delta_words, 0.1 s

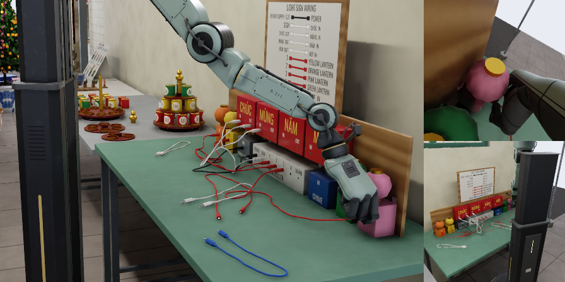R 362 507 1324, 8 96 27, 44 20 -87, 0, tips 20 48 127, 24 71 130, 8 54 76, -13 52 68. Base. Camera 546, 0 23 97, 100 -2 0

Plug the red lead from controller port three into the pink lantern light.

R right 8 up 2 away 3 tipaway 0t506519488i504481488m500500500r500499500 B500500500
